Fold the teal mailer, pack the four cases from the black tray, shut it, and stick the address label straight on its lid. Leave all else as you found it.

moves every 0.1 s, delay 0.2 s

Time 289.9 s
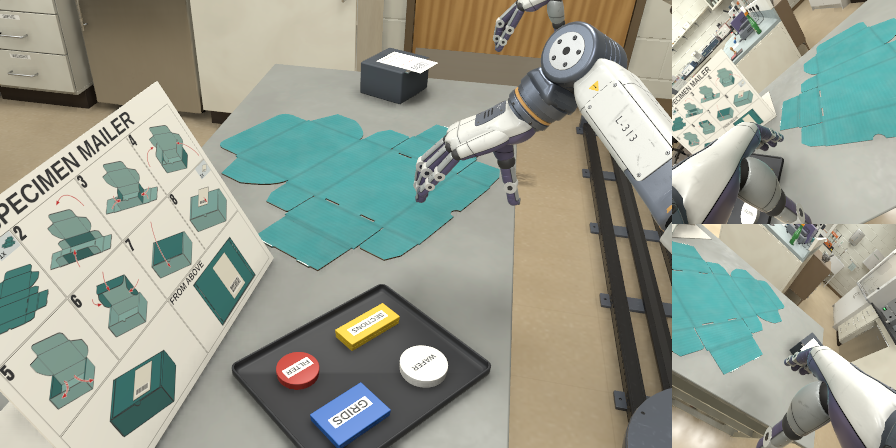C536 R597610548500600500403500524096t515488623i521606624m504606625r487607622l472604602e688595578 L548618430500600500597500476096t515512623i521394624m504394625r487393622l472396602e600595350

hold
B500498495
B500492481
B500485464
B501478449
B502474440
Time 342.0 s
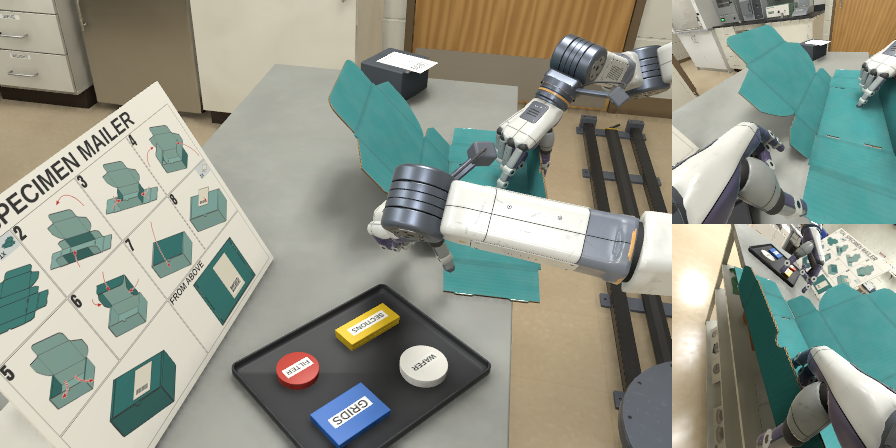C536 R585650492497600498419496442066t516492623i515602625m506544575r490540566l479539560e660629564 L536640429541588524550500413051t515498625i515407625m506456574r490460566l479461559e603601374

L510520523499500501500t500498500i500502500
L517505519498498502500t500498500e509504482
Ri502489502 L521487512497496505500t500499500
L525480507496493507500
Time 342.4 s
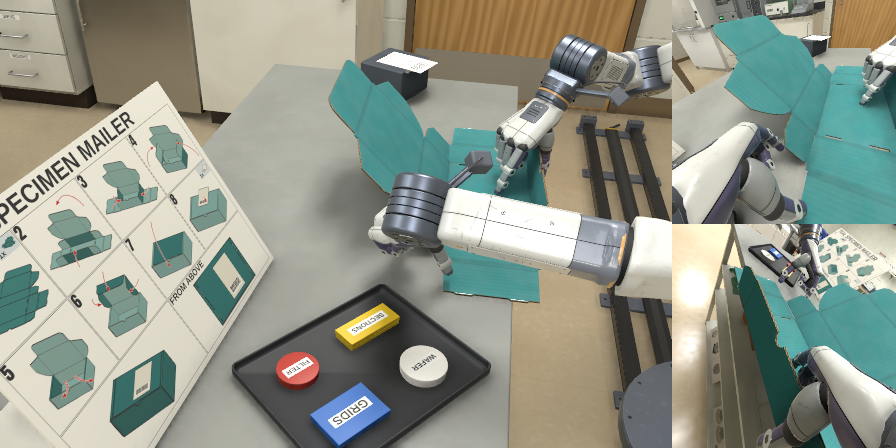C536 R585650492497600498419496442066t516492623i515602625m506544575r490540566l479539560e660629564 L538646437541588524550500414050t515498625i515410625m506456574r490460566l479461560e605605372

L526481510494491509500
L524483515494489510500
Rt500500499 L522486521493489509500
Ri501489503 L519490526493488508500
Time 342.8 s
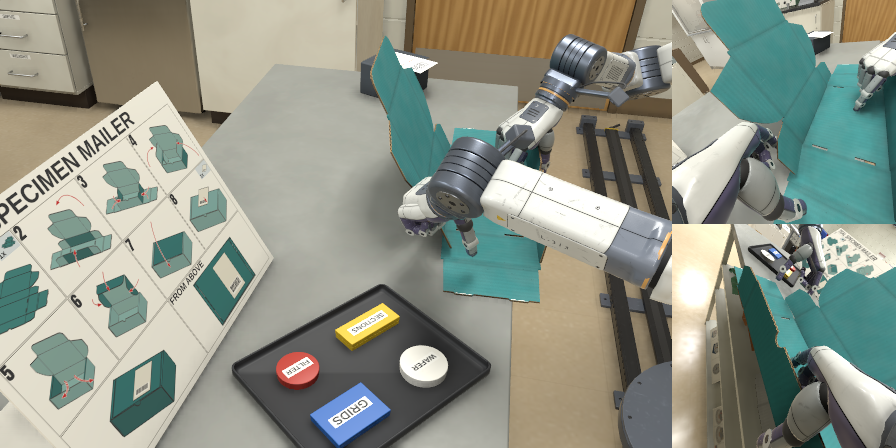C536 R585650492496600498419496442066t516492623i516602624m506544575r490540566l479539560e660629564 L548639440529594520559499420050t515497625i514409625m506456574r490460566l479461560e611601359

L515495531493487508500i502500501
Rt501500500 L509500534493486508500
L503505535492485507500
L498509533492484506500i504497500
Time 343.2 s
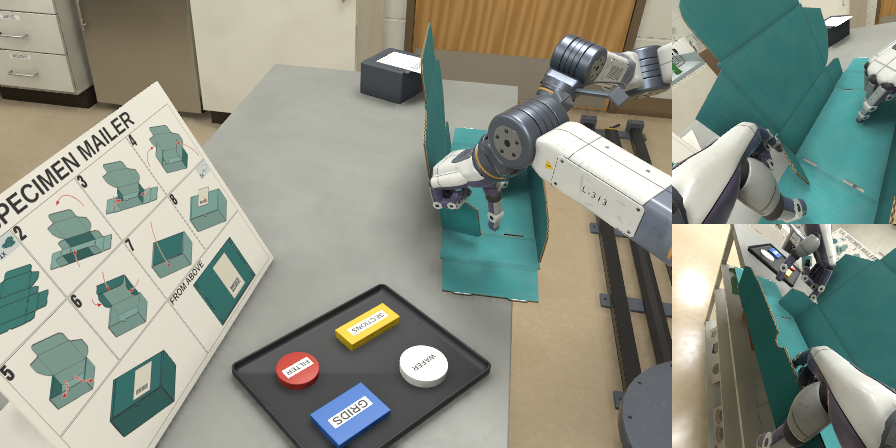C536 R585650493496600498418496442065t516492622i515600625m506544575r490540566l479539560e660629564 L554636450514598514573500432048t515497625i513412626m506456574r490460566l479461560e610598359

L494513528492483505500i502497500
L493515523492483505500
Ri503491502 L494506516494488504500e488497525
L500482502496500502500i500498499e495486504
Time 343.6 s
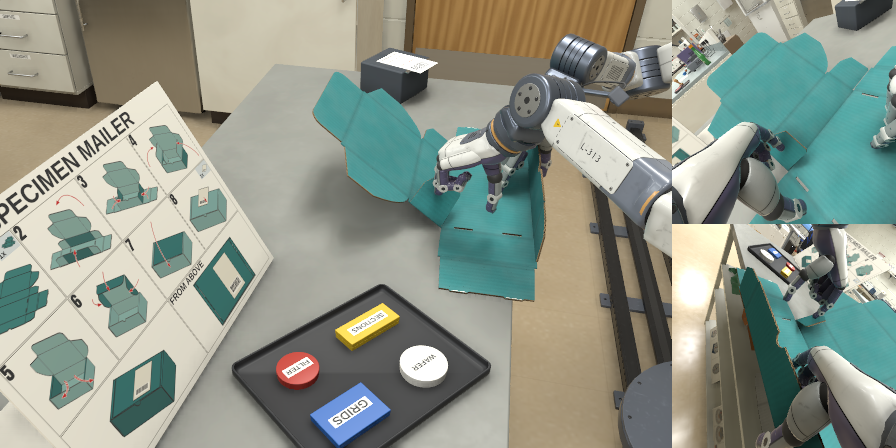C536 R585650493496600498418496442065t517492622i515600625m506544575r490540566l479539560e660629564 L553639461503600505587500451049t515497625i516410626m506456574r490460566l479461560e604600371

L508467486498511501500t500502500i500496499
L519471474500517500500
L528485467500518500500t500504500i499497500
L533494463500518500500
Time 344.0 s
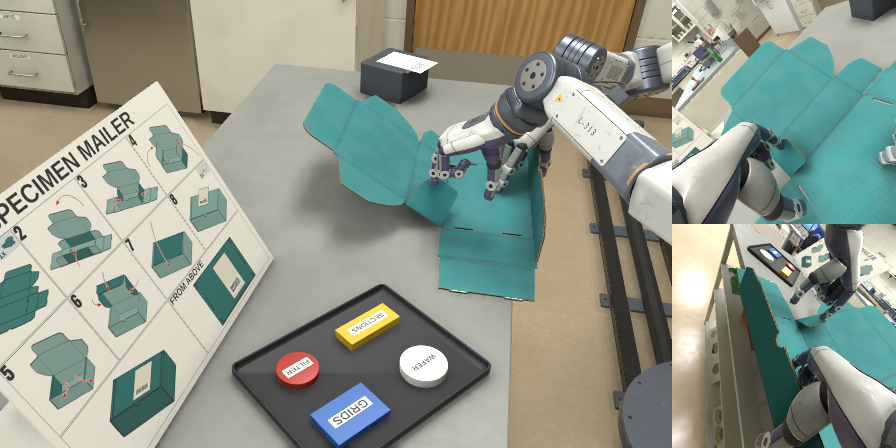C536 R585650493496600498418496442065t517492622i515601625m506544575r490540566l479539560e660629564 L555632460500600501585501448051t515498625i516407625m506456574r490460566l479461560e605594367

L536499461499517499500t500504500i499498500
L536501460499517499500
L537501460500518499500t500504500i500497500
L536500460500518499500
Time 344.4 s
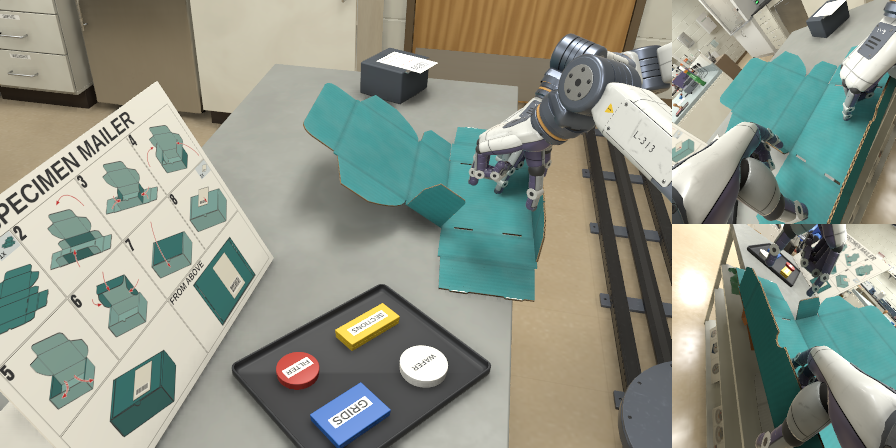C536 R585650493496600498418496443065t517492622i515600625m506544575r490540566l479539560e660629564 L569629446499600500570501429057t515502624i515404625m506456574r490460566l479461560e617592349

Ri503491502 L537503462500518499500t500504500i500496500
Rt499500500 L535509467500517499500t500502500
L529514476500514499500t500499500i500501500
L516514489t500497500
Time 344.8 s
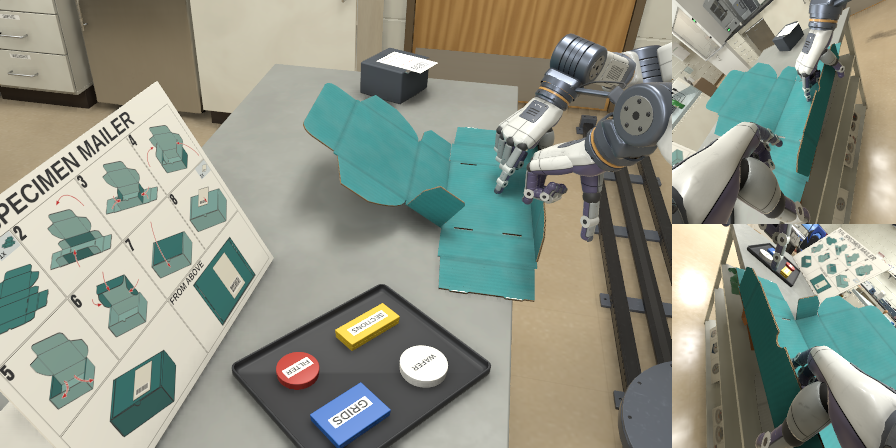C536 R585650493496600498418496443065t517492622i515600625m506544575r490540566l479539560e660629564 L584629430499600500551501414064t515507624i515399625m506456574r490460566l479461560e634587334

L504513499t500496500i500505500
L499513504t500496501i500505501r500500499
L497512505t500499500i500502500r500499500
L497512504t500495501i500506501r500500499
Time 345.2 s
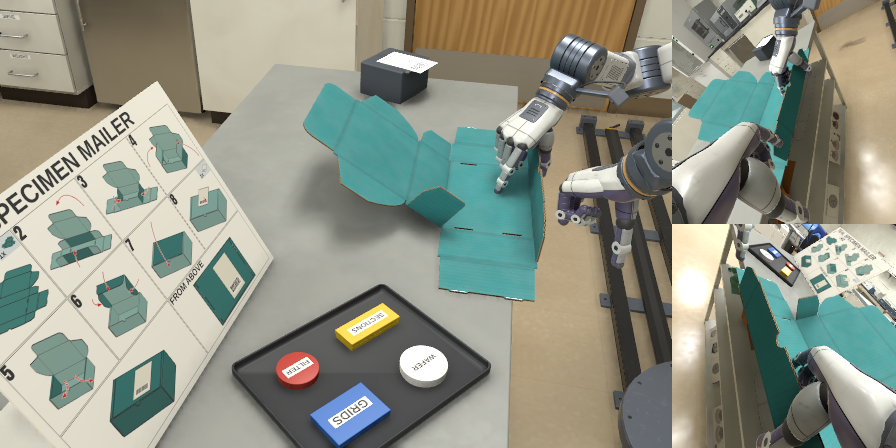C536 R585650493496600498418496443066t517492622i515601625m506544575r490540566l479539560e660629564 L591634426500600500543500409059t515504625i515404626m506456574r490460566l479461560e638587332

L497512504t500486501i500514501m500500497r500500497l500500498
L497512505500501500500t500498499i500503499m500500499r500501500l499500500
L497510504t500501499m500500501r500500501l500500501
L498506502t500505499i500494499m500500502l500500501
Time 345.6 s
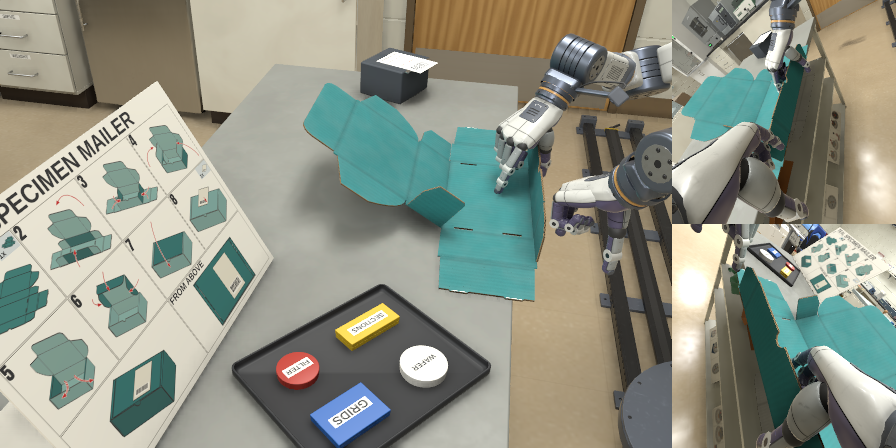C536 R585650493496600498418496443065t517492622i515601625m506544575r490540566l479539560e660629564 L590639428500600500542500409045t515495626i515414627m506456573r490460564l479461559e636589333

Lt500500499
hold
Lt500499500
hold
hold
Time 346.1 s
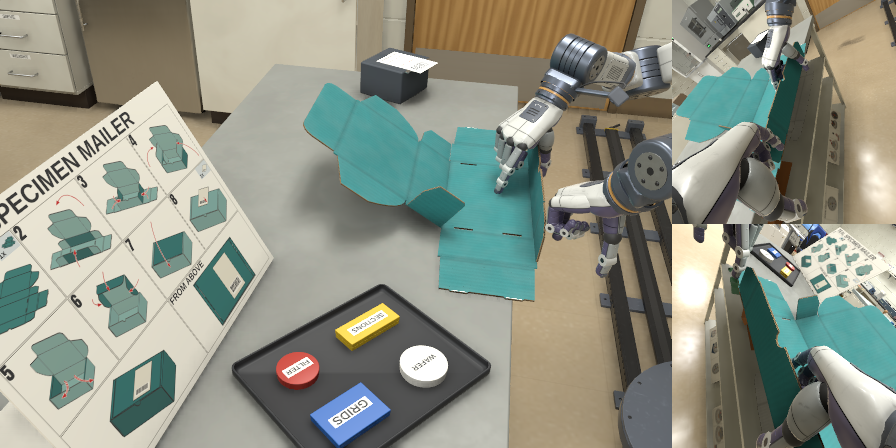C536 R585650493496600498418496443065t517492622i515601625m506544575r490540566l479539560e660629564 L590640429500600500542500409049t515497625i515409626m506456574r490460566l478461560e636589333

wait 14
Ri503491502
hold
hold
hold
L487500504500501500500
L476498508500503500500e483502511
L471498512500505500500e477505517
L473498515500505500500
Rt499498501 L478499520500506500500
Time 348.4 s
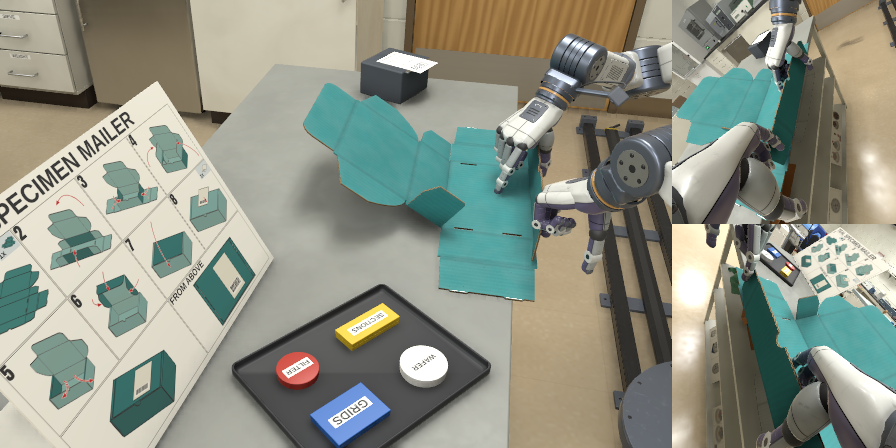C536 R585650493496600498418496443065t517492622i515601625m506544575r490540566l479539560e660629564 L583640431500600500538500408049t515497625i516410626m506456574r490460566l478461560e630590337

Rt498496501 L482499524500506500500i499498499
Rt499497500 L490499527500506500500
L497500529500506500500i499497499
L506501528500506500500
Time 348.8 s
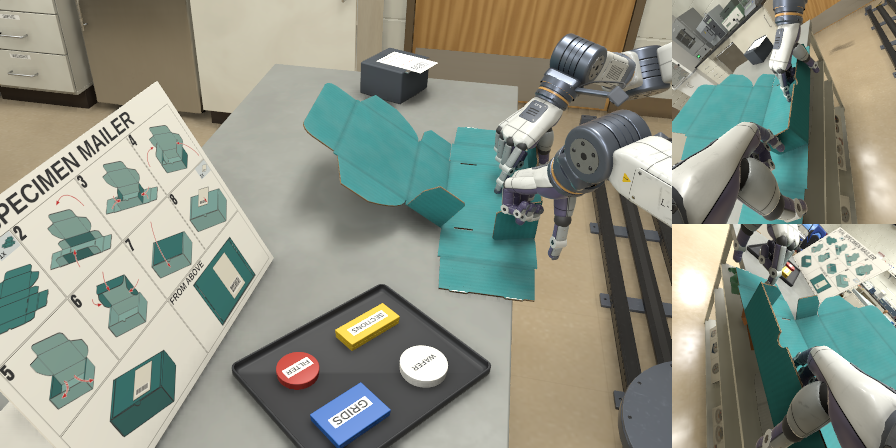C536 R585650493496600498418496443069t515488623i516601625m506544575r490540566l479539560e660629564 L576639440500600500530500405048t515497625i515411625m506456574r490460566l478461560e621594345

L514502525500506500500i500497500
L519502518500506500500i500497500
L518499511500506500500
L508483501
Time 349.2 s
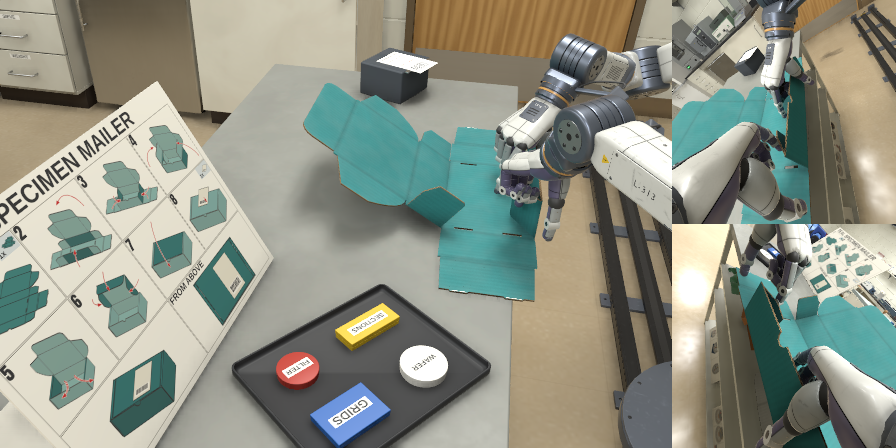C536 R585650493496600498418496443070t516487622i516601625m506544575r490540566l479539560e660629564 L580639450500600500522500403050t515497625i514408625m506456574r490460566l478461560e616596351

Rt499501500 L497466492501500500500i501501500
L494469484503495502500t500495500i502507501m500500499r500500499l501500499e511484484
Rt499502500 L498485480506490504500t500491500i501511501m500500497r500500497l501500497
L501498478509486505500t501486500i501515500
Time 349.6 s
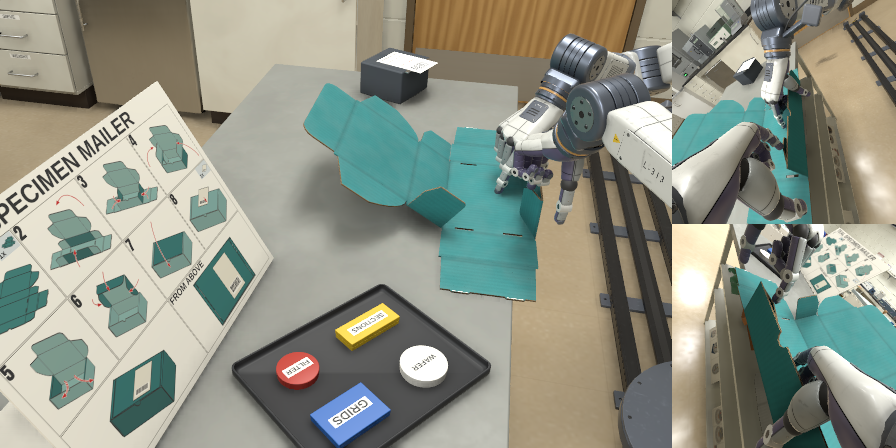C536 R585650493496600498418496443070t515487622i516601625m506544575r490540566l479539560e660629564 L582629448498600502522502402049t515496625i515409625m506456574r490460566l478461559e617593349

Rt499500500 L502503477510485505500t500502500i500498500m500500501r500500501l500500501
Rt499498499 L502505477511484505500l500500502
Rt499496498 L503506478510484505500t499507500i499493500
Rt500497498 L503505479510485506500l500500501
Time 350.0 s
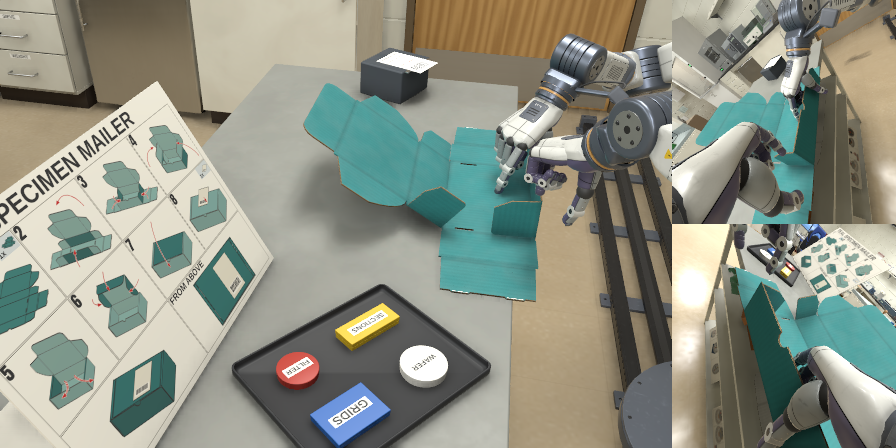C536 R585650493496600498418496443070t514488622i516601625m506544575r490540566l479539560e660629564 L582629440489598514541517410042t515492625i515414626m506456574r490460565l479461559e631590337

L503505479510485506500t500501500i500498500
Rt501499500 L503507479510484506500t500496500i500503500m500500499
Rt501500500 L503508481510485505500t500498500i500502500m500501500
L503509484510486505500t500494500i500506500m500500499r500500499l500500499
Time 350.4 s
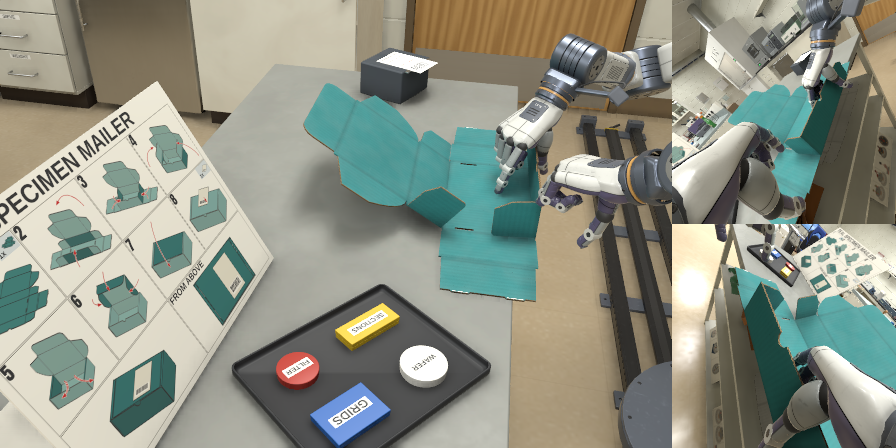C536 R585650493496600498418496443073t514484620i516601625m506544575r490540566l479539560e660629564 L584631431477594523557533425045t515494625i515412626m506456574r490460566l478461560e645585328

Ri502491502 L503510486509487505500t500501500i500499500m500500501r500499500l501500500
L502512487508488506500t500497500i500504500m500500499r500500499l501500499
L502512489507490507500t500502500i500499500m500500501r500500501l500500501
L502512491507492508500t500500499
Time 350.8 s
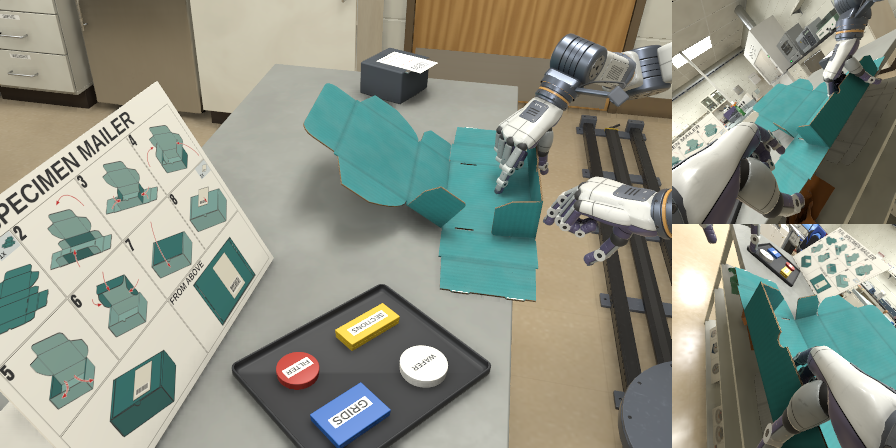C536 R585650493496600498418496443073t515484620i516601625m506544575r490540566l479539560e660629564 L585635425465589529566546441040t515491625i515415626m506457574r490460566l479461559e653580325

L502514492507493510500t500501500
L503517492507492512500
L503519493508492514500t500498500i500501500l501500499
L503522493509491515500t500493500i500506500m500500498r500500498l501500498
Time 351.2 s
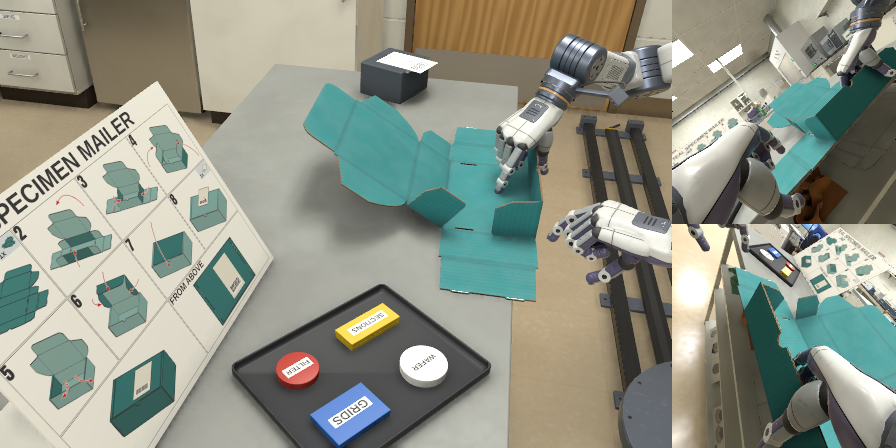C536 R585650493496600498418496443073t515484620i516601625m506544575r490540566l479539560e660629564 L586640422450580532565560453040t515491625i515415626m506457575r490460566l478461560e654581325

L504525494510491515500t500498500i500501500m500500499r500500499l501500500
L504526495509491515500t501491499i501508499m500500498r500500498l500500499
Rt499500500 L504527496509491515500t500502500i500499500m500500501r500500501l500500501
Ri502491502 L503528496509491515500
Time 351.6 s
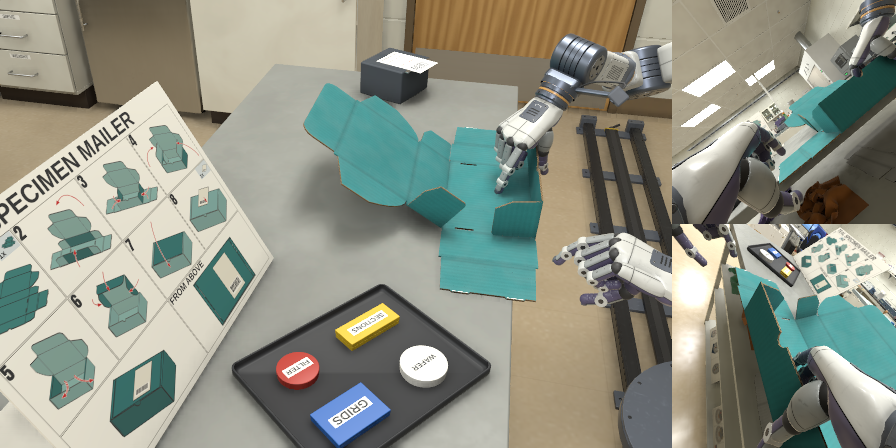C536 R585650493496600498418496442073t515484620i516601625m506544575r490540566l479539560e660629564 L588649419430563534555578470034t515486624i515419626m506457573r490460565l479461559e648591328

L500533496507493512500e482540519
L496541498504496506500
L493537501501498502500
L496522501
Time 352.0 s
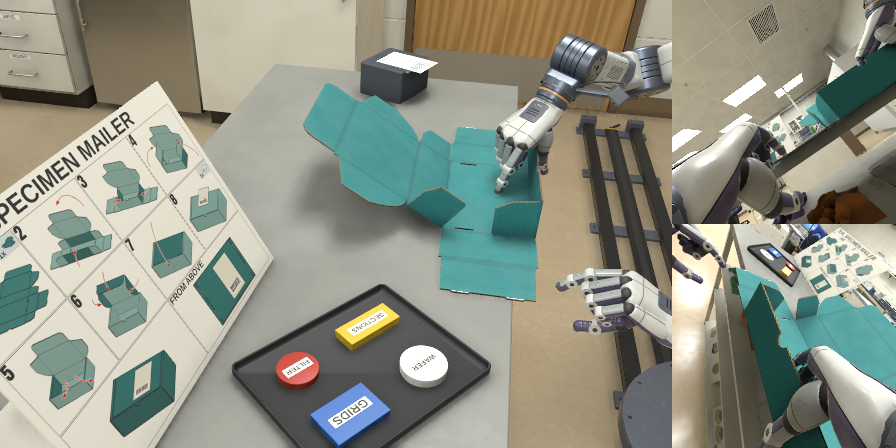C536 R585650493496600498418496442073t515484620i515601625m506544575r490540566l479539560e660629564 L588661418418547533544588483036t515488625i515418626m506457574r490460566l479461560e641607335

L498506500500499500500
hold
hold
hold
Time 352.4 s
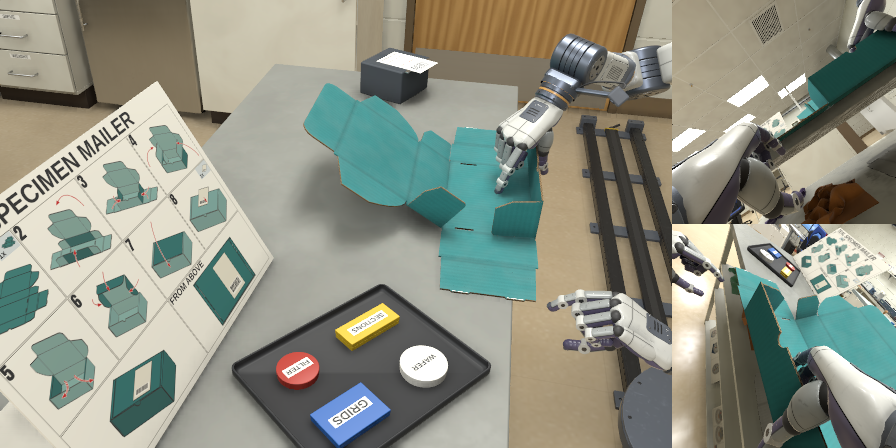C536 R585650493496600498418496442073t515484620i515601625m506544575r490540566l479539560e660629564 L587666418417547532544588483036t515489625i515418626m506457574r490460566l479461560e640611337

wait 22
Rt501500500
hold
hold
hold
Rt499500500
hold
hold
hold
hold
hold
L478502505500501500500
R501510500502501496500 L460500510500502500500
Rt499500500 L466487509499503499500
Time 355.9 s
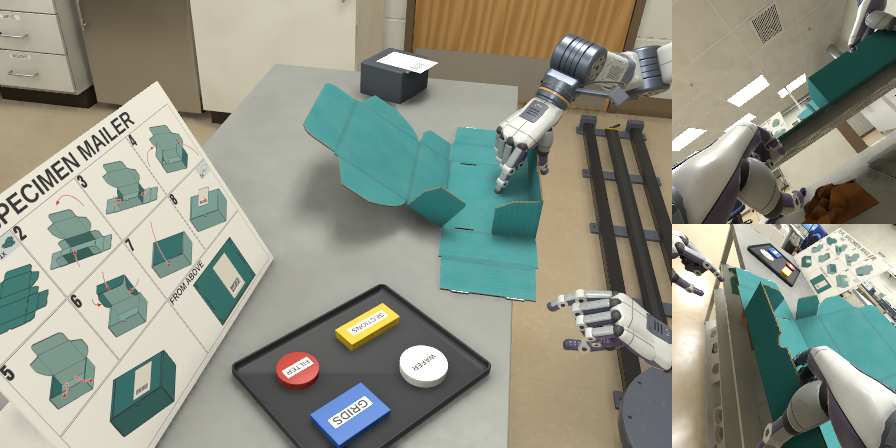C536 R585650493496600498418496442073t515484620i515601625m506544575r490540566l479539560e660629564 L586667418418547532544588483036t515489625i515418626m506457574r490460566l479461560e639611338

R502510500502502496500 L486474505499503498500
L498465503498505497500
R502510499502502495500i501491502 L500464505497507495500
L500465508496509491500i500499499
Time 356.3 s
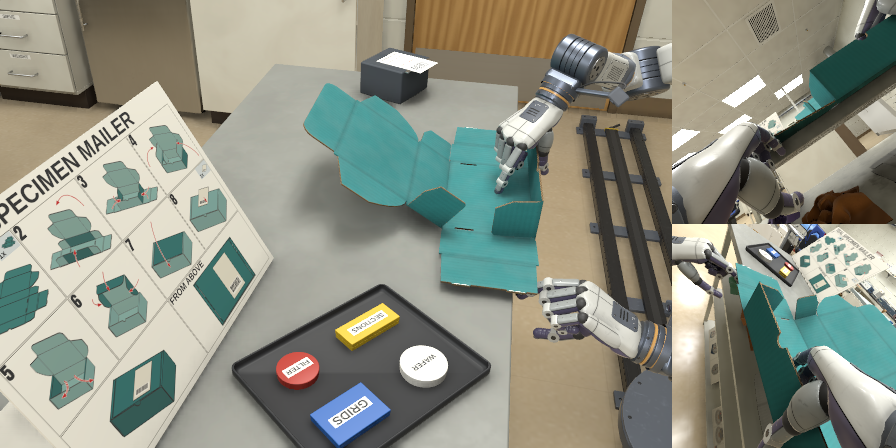C536 R585650493496600498417495444073t514484620i516601625m506544575r490540566l479539560e660629564 L576660421420548535544588481036t515489625i515418626m506457574r490460566l479461560e639605336

L501465511494511488500
R501510501503500496500 L502467514492511486500i500498499
L503470517491510486500i500497500
L502475517491510485500
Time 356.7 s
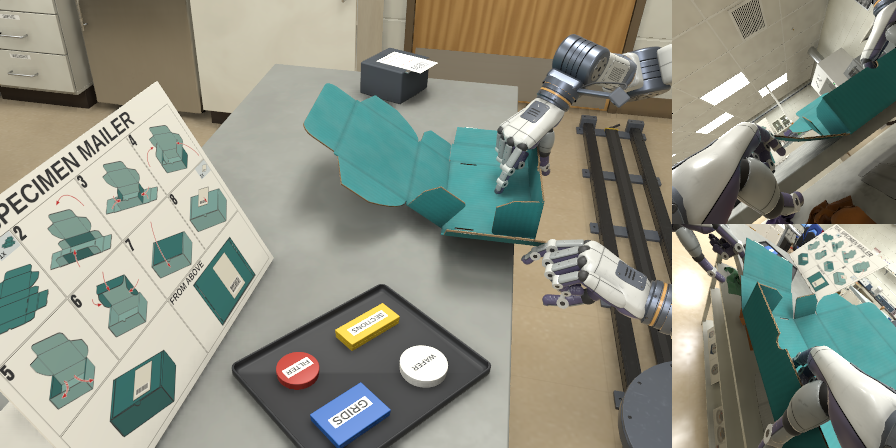C536 R586650492497600497416496445073t514484620i515600625m506544575r490540566l479539560e660630564 L577646425432561540552579468036t515489625i515419625m506457574r490460566l479461560e644592329

L501480514492510484500
L500485511494509485500
L500489509495507487500
L499491508495506488500
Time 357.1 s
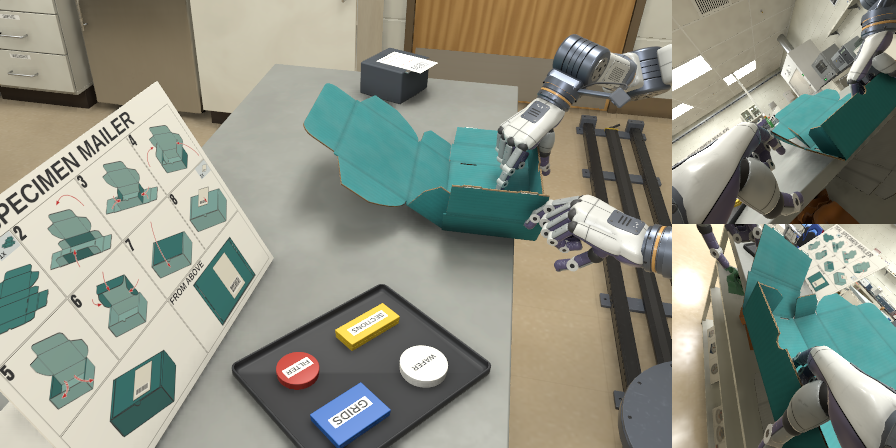C536 R586650492496600498417496445073t514484620i515600625m506544575r490540566l479539560e660629564 L579637431452578540562563452037t515489625i515417625m506457574r490460566l479461560e647586328

L498491509495506489500
Rt500501500 L498491509494507490500
L499492511492508491500e484495507
L499492513488509492500e478493510
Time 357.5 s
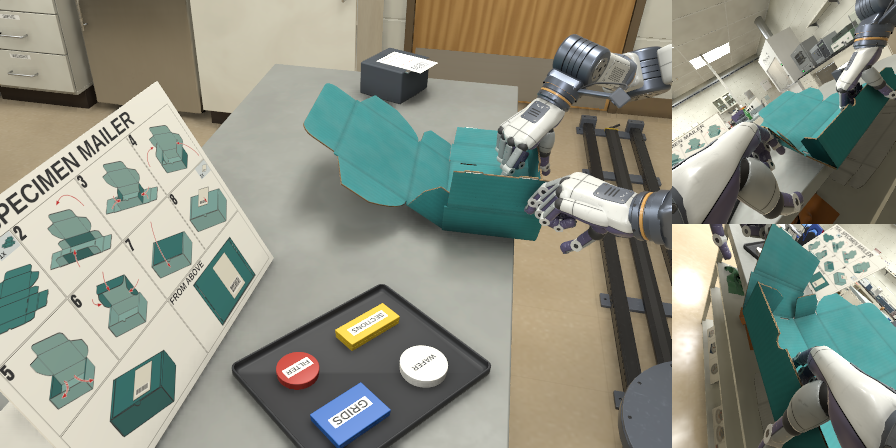C536 R586650492496600498417496445073t514484620i515600625m506544575r490540566l479539560e660629564 L579633434468587538566549443037t515489625i515417625m506457574r490460566l479461560e644585329

Ri502491502 L498491516485511494500
L498492517484513494500
L498493518484513494500
Rt501500500 L498494519485513493500i500500501
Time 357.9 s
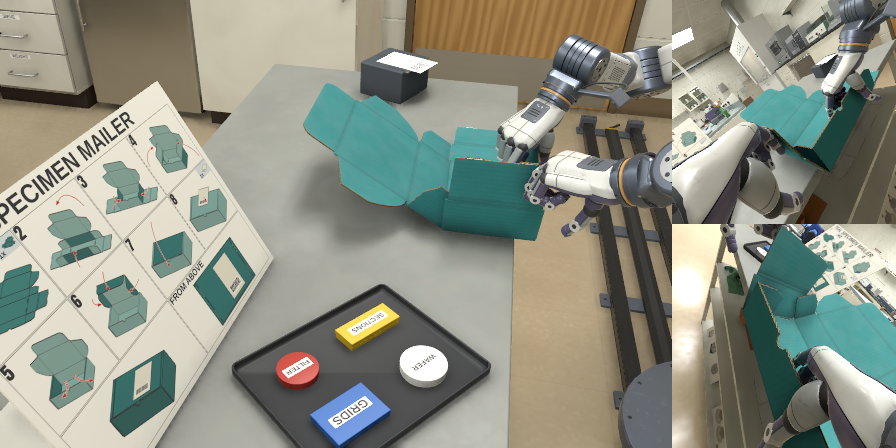C536 R586650492496600498417496445073t514484620i515601625m506544575r490540566l479539560e660629564 L580629439482595527561532428037t515489625i515417625m506457574r490460566l479461560e634582334

L498495520486513492500i500500501
L497497519487514493500i500501500
L496499519490515495500i501499500e473491527
L495501519493518497500i501496500e477493525
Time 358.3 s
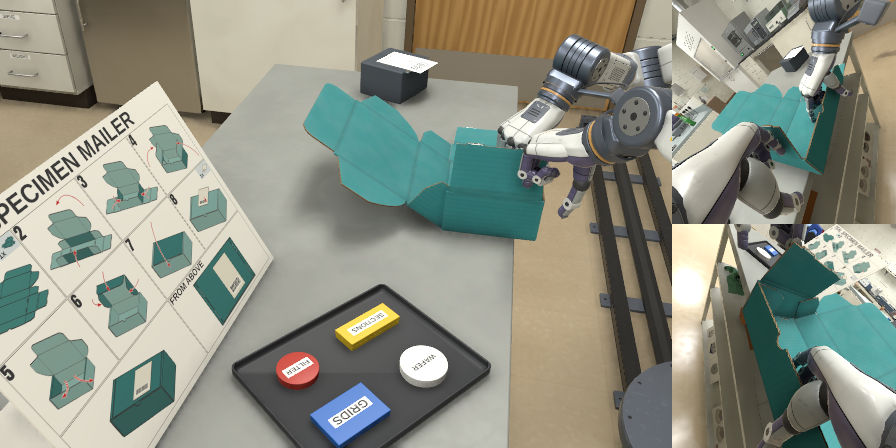C536 R586650492496600498416496445073t515484620i515600625m506544575r490540566l479539560e660629564 L579626445494599509549510413036t515489625i514420626m506457574r490460566l479461560e621579344

L494504518496520498500i501493500
L492509516498521498500i501491500
Rt499500500 L491513514499520499500i501490500
L491516514500520500500i501491500
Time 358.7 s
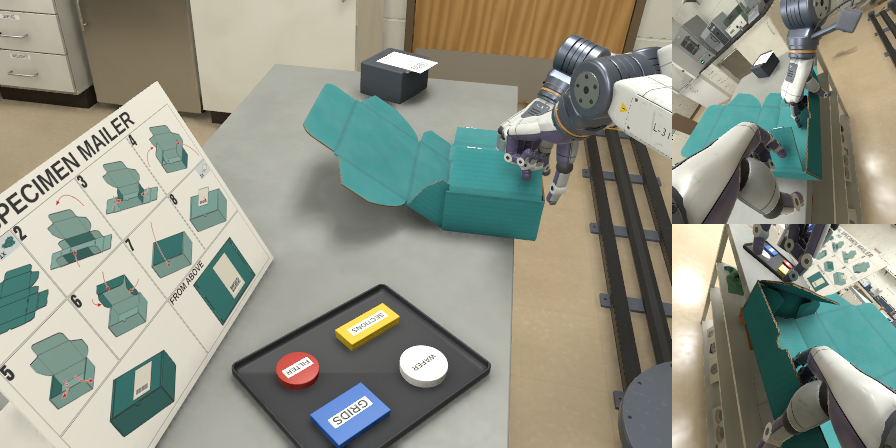C536 R586650492496600498416496445073t515484620i515600625m506544575r490540566l479539560e660630564 L578626452499600500525500403034t515489625i515423625m506457574r490460566l479461560e612578353

L492515512500518500500i500492500
L494512507500511499500
hold
L498506500i499496500
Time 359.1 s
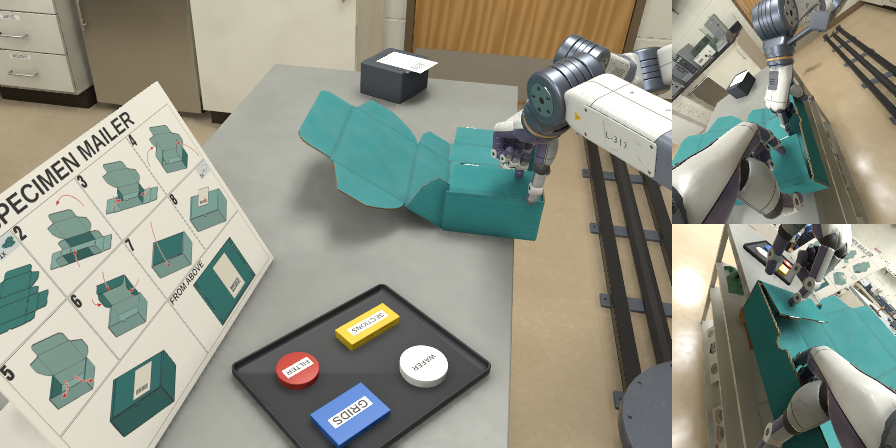C536 R586650492496600498416496445073t515484620i515600625m506544575r490540566l479539560e660630564 L575630457500600501499501400037t515489625i516416625m506457574r490460566l479461560e607581360

L498506500499499500500
hold
Li499497500
hold
Ri503491502
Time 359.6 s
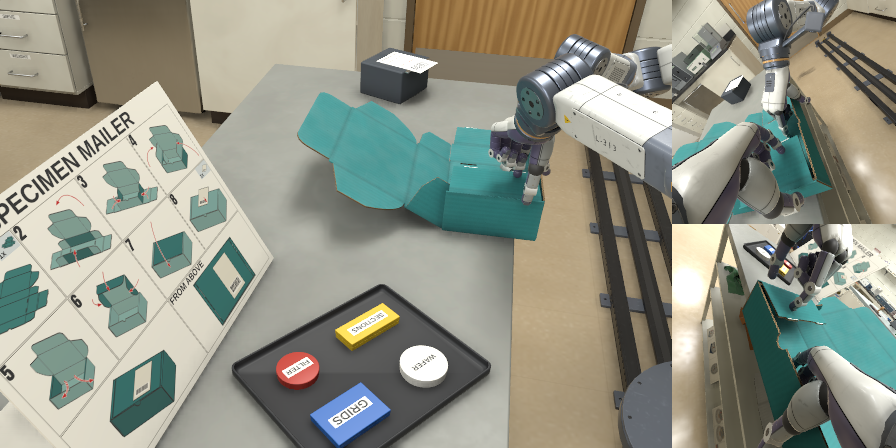C536 R586650492496600498416496445073t515484620i516601625m506544575r490540566l479539560e660630564 L575630457500600501497501400038t515489625i515416625m506457574r490460566l479461560e607582360

Li499498500
hold
R501510500
hold
L498504499499497500500t500502500i499495501
L499498499499493500500
L500491499499489500500t500505500i499492500
Ri502491502 L501486499499487500500
L501485498499487500500t500506500i500493499
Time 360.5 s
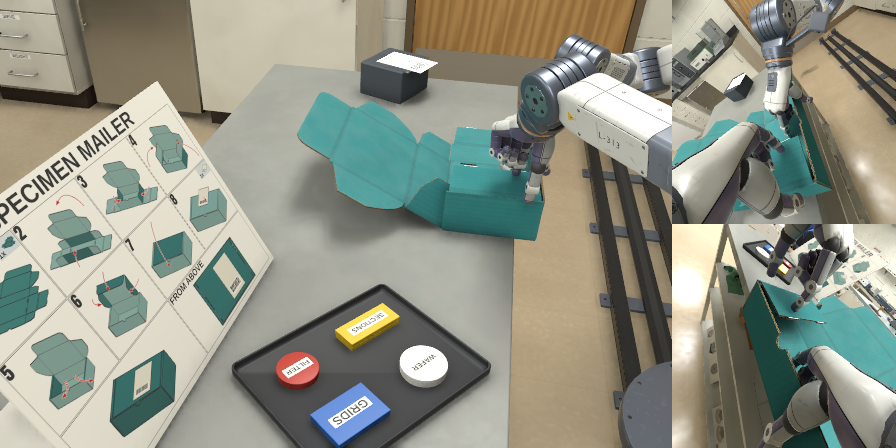C536 R586650492496600498416496445073t515484620i516600625m506544575r490540566l479539560e660630564 L575628457500600501505501400042t515491625i514412626m506457574r490460566l479461560e608580359

L502485499500487500500t500504500e505487493
L502485500500487500500t500505500i500494499
L502485500500487500500i501496499
L501488501500487499500t500505500i501495500
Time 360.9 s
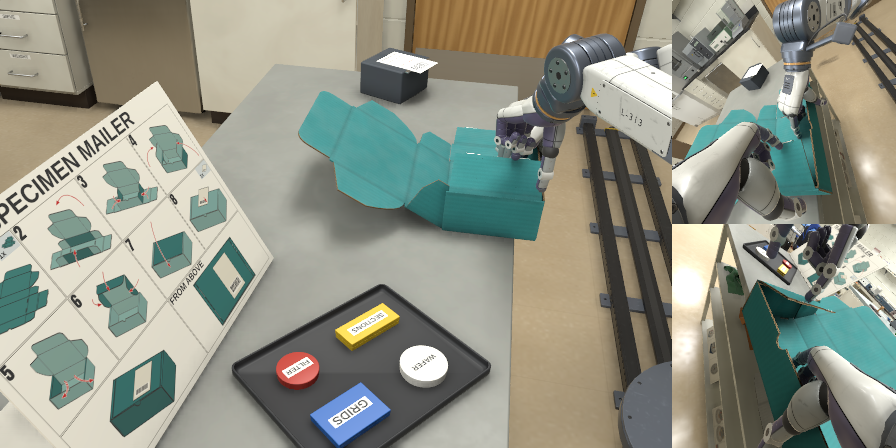C536 R586650492496600498416496445073t515484620i515600625m506544575r490540566l479539560e660629564 L576622457499600500523500403051t515497625i514405625m506457574r490460566l479461560e610575357

L501491503500488499500i501500501
L501495505500488500500t500505500i500500501
L502499508500488500500
L501503510500487500500t500505500i500497500
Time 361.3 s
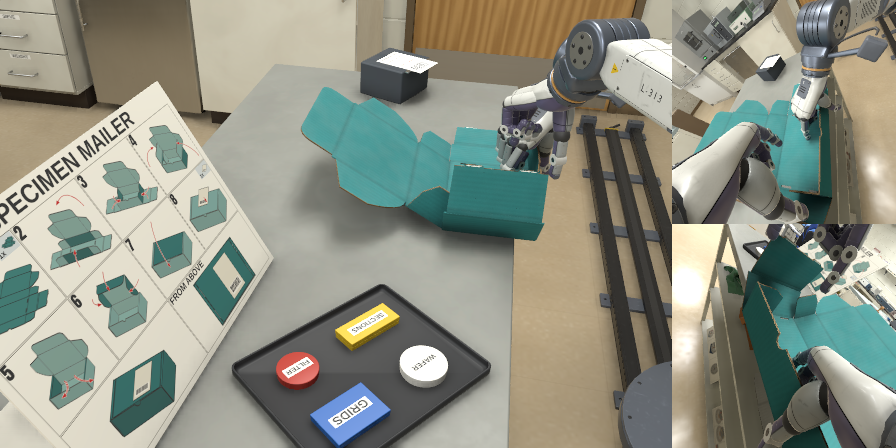C536 R586650492496600498416496445073t515484620i515600625m506544575r490540566l479539560e660629564 L577618458500600500540500408058t515503625i515402625m506457574r490460566l479461560e610573357

L501508512500487500500
L501510514500488500500t500504499i500496499
L502511514500488500500e492496514
L501511514500487500500t500504499i500496499
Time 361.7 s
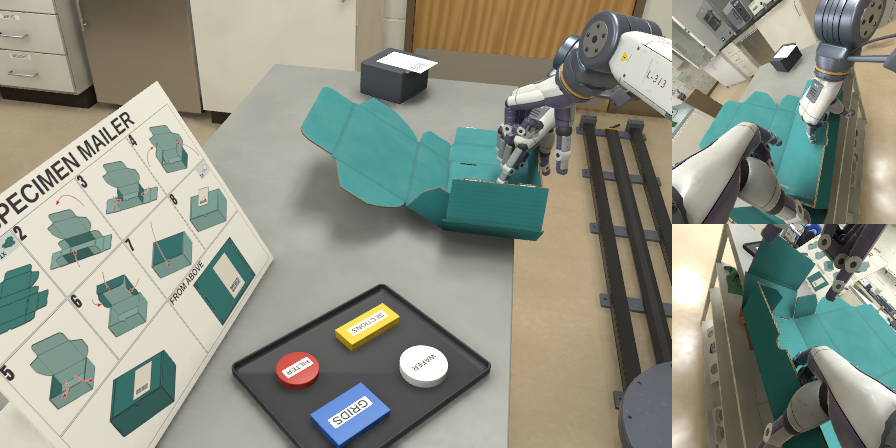C536 R586650492496600498416496445073t515484620i515600625m506544575r490540566l479539560e660629564 L578620462500600500555500417065t515508624i515398625m506457574r490460566l479461560e608572360

L501513513500487500500
L501519512500489500500
L501532508500492500500
L500545505500494500500
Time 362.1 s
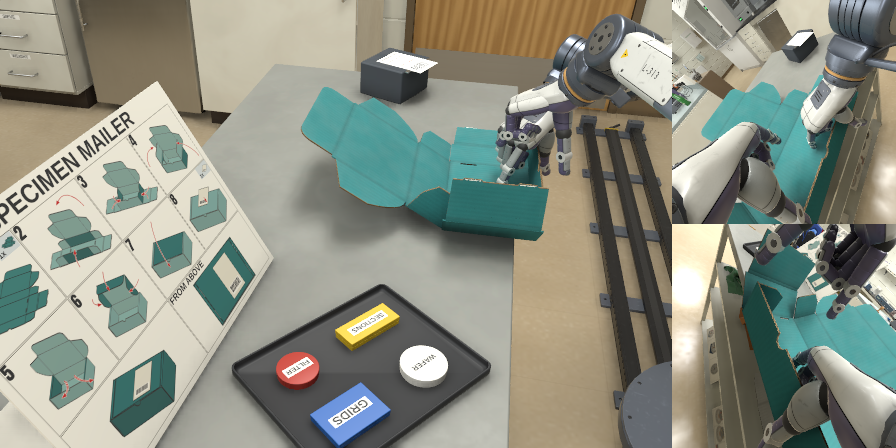C536 R586650492496600498416496445073t515484620i515600625m506544575r490540566l479539560e660629564 L579625468500600500569500428071t515512623i515395624m506457574r490460566l479461560e604572367

Re498500498 L500553503500496500500e495525508
Re498500498 L500551501500497500500e496524507
L500537500500498500500e498516505
L499522500e499510503
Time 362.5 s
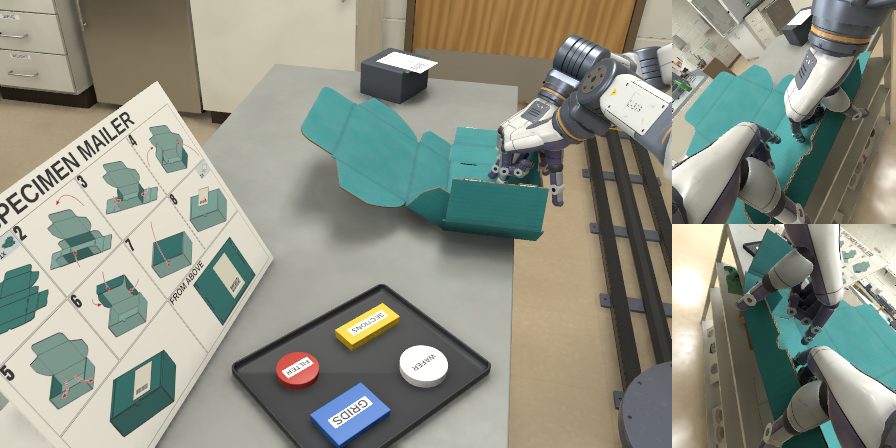C536 R586650492496600498416496445073t515484620i515600625m506544575r490540566l479539560e660629564 L580644469500600500574500432071t515512623i515395624m506457574r490460566l479461560e602581370

L499514500
R501504501 L499512500
R501485501 L499509500
R500465501 Lt501501500
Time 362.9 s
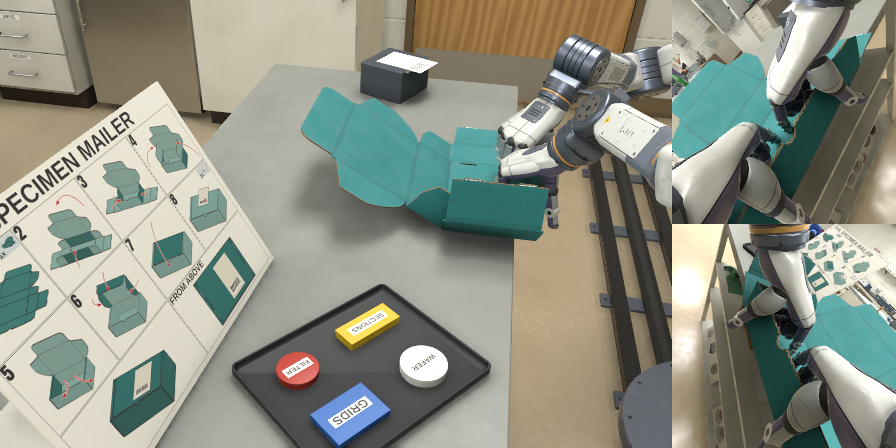C536 R586649492497600498416496445073t515484620i516601625m506544575r490540566l479539560e660629564 L580650469499600501574501433071t515512623i514394623m506457574r490460566l479461560e601584371

R497452503t500503503i499502500 L499507499i501500500
R494458510498499497500t500505503i498510498
R487476526494498495500t500504503i498511498 Li502500500
R481493541491498492500t500503501i499506499
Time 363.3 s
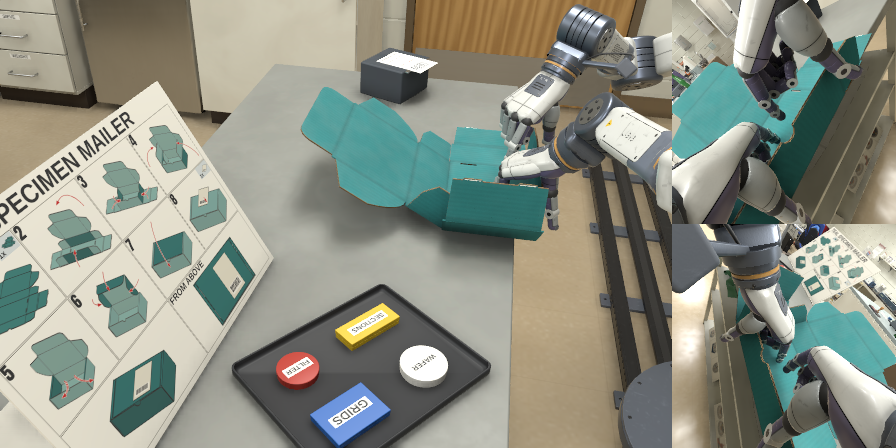C536 R585634494500600499417499445068t515487623i516597626m506544575r490540566l479539560e654622564 L580650469498600502574503433072t516513623i514394623m506457574r490460566l479461560e602585370

R477502550489498492500 Lt499500500i502501501
R476504552488498492500t500503501i499498501
R476506551488497492500
R476506552489497492500t501503501i500496501 Li502501500
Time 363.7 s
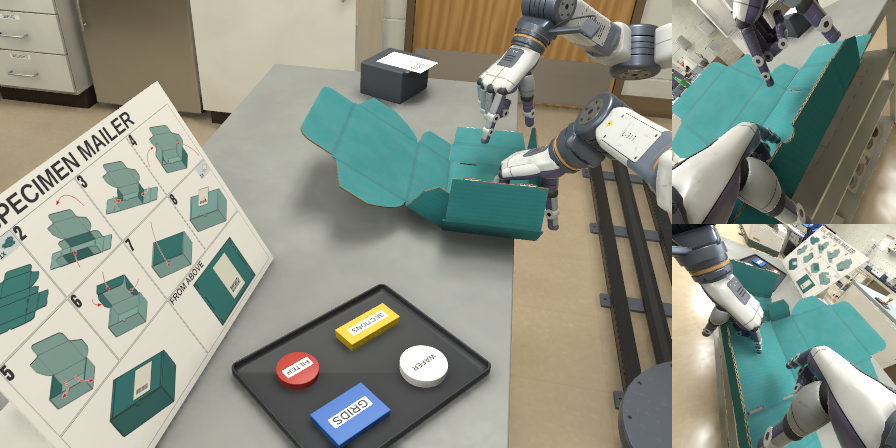C536 R578632511511598485418500442068t515490624i515603625m506544575r490540566l479539560e656619569 L580650470498600502574503433072t515513623i515394624m506457574r490460566l479461560e602585370

R476507551489498492500t500507502i500493502m500500498r500501499l500500499 Lt500499500
R476506550489498492500t500503500i500499500m500500499r500501500l501500500
R478506545490498493500t500508502i500496501m500500499r500500499l500500499 Li502502501
R481505541492498493500t500516502i500487502m500500497r500500497l500500497 Lt499500500
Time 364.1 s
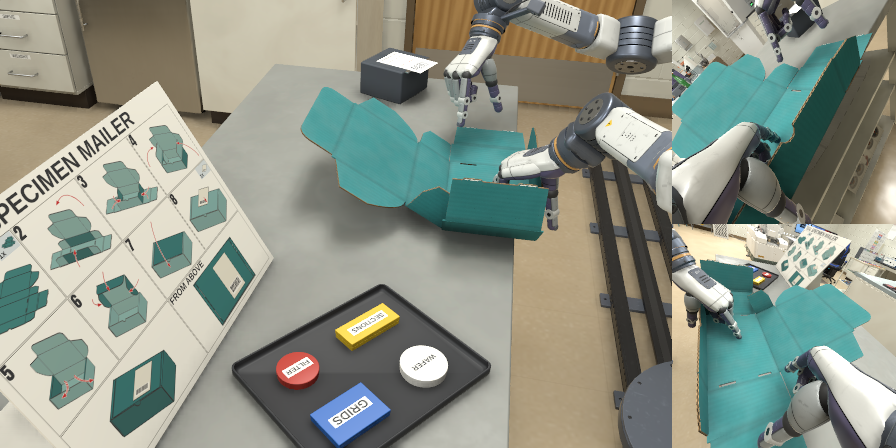C536 R569634531523593470421500439058t515496625i515595627m506544573r490540566l479539559e652614568 L580650470498600502574503433071t515512623i515394623m506457574r490460566l479461560e602585370

R486505530494499495500t500498499i500505498m500500501r500500501l500500501 Li502504501
R493503516t500500499i500503500m500500501r500500501l501500500 Li501506502
R498503505500500499500t500506500i500496500m500500499r500500499l501500499 Li502507502
Rt500494499i500506498m500500501r500500501l500500501 Li501509503
